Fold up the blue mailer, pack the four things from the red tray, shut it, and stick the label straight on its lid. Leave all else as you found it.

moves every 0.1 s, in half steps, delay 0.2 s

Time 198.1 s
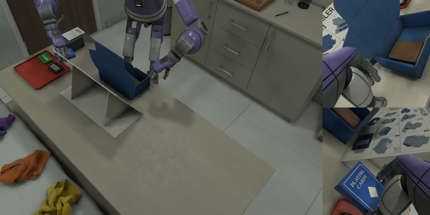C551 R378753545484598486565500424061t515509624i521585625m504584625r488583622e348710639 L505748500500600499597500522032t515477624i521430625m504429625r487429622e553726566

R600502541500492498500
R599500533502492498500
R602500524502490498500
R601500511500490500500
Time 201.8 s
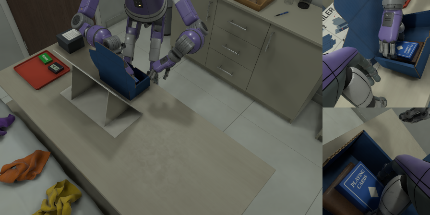C551 R460773513487598484576500435061t515509624i520585625m504584625r487583621e397735589 L505748500500600499597500522032t515477624i521430625m504429625r487429622e553726566

Rt500505500i500497500m500498500r500499500 L513500513500494500500
Rt500499500i500501500m500501500r500501500 L523500527500486500500
Rt500499500i500501500r500502500 L528500533500482500500
R500494500t500499500i500502500m500502500r500502500 L528500533500484500500
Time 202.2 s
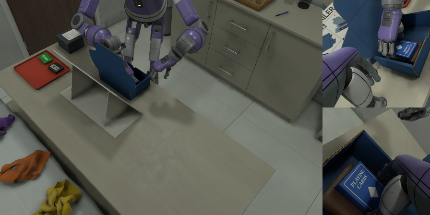C551 R460773513487598485576500435064t515507624i520586625m504585625r487584621e397735589 L508748504500600499596500529032t515477624i521430625m504429625r487429622e557727569

R500456500t500498500i500502500m500503500r500503500 L529500531502484500500
R498414502500502500500t500494500i500505500m500506500r500507500 L529500531502484500500
R487400513500506498500t500492500i500508500m500509500r500511500 L528500533500484500500
R473412529502512496500r500508500e464470498 L528500533500484500500
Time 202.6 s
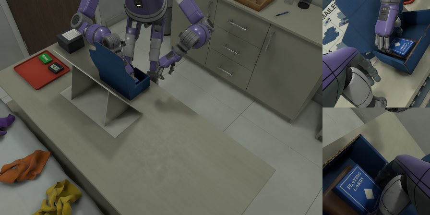C551 R460765513487598485575500434070t515504624i520589625m503588625r487588621e396732587 L513748510500600500592500539032t515477624i521430625m504429625r487429622e565728577

R452444553505520494500 L528500533502484500500
R436478571505526492500 L527500531502484500500
R427496578505530492500 L527502531500484500500
R425498580507530493500 L528500533500484500500
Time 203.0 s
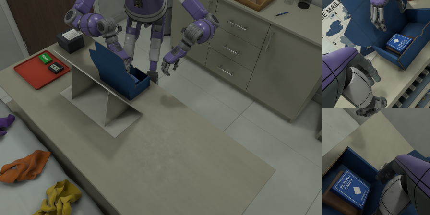C551 R451752524489599488566498425083t515498624i520595625m503595625r487595621e386730591 L519748517500600500587500550032t515477624i521430625m504429625r487429622e572728587

R427498580507530491500 L530500534502484500500
R424498582507530491500 L529500531502484500500
R424498582507530491500 L529500531500484500500
R422498584507532491500 L528500533500482500500
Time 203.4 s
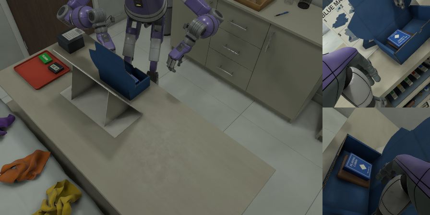C551 R433751543494600494545498411083t515498624i520595625m503595625r487595621e372732607 L526748525500600500579500561032t515477624i521430625m504429625r487429622e579727596

R426498582507532491500 L528500533500484500500
R429498577507528493500 L529502531502484498500
R459498546506516497500 L516502518
R484500516504506498500 L506500505
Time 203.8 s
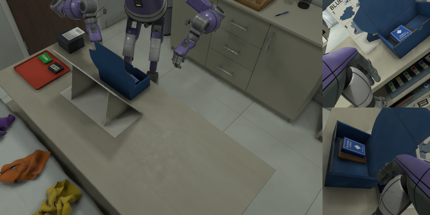C551 R419750558499600498527499404083t515498624i520595625m503595625r487595621e359729627 L532748531500600500572500569032t515477624i521430625m504429625r487429622e581728607

R498502500 L502500498500500500500
hold
hold
hold
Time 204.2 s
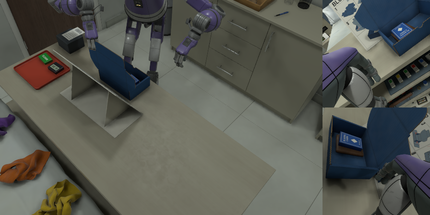C551 R417750560500600500524500403083t515498624i520595625m503595625r487595621e357727630 L532748532500600500571500570032t515477624i521430625m504429625r487429622e581728608

hold
hold
R500498498
hold
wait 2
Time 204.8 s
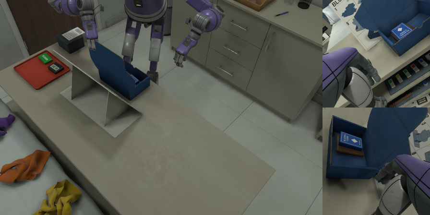C551 R418750560500600500524500403083t515498624i520595625m503595625r487595621e357727630 L532748532500600500571500570032t515477624i521430625m504429625r487429622e581728608

B500501498
B500505491
R500500500 B499511482
B498518472
B498523463
